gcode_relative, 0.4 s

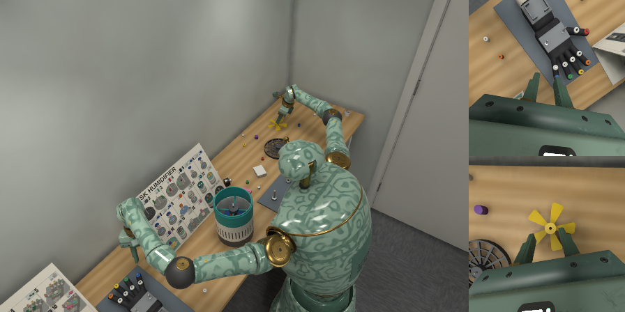R 618 -598 55, 33 7 -94, 27 -96 2, 46. L 519 502 165, -22 26 -94, 74 67 1, 28. Base. Camera -170 737 1251, 47 -54 -69, -79 -61 -6

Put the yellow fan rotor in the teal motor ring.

T1 G91 G1 X12.6 Y-3.6 Z-21.4
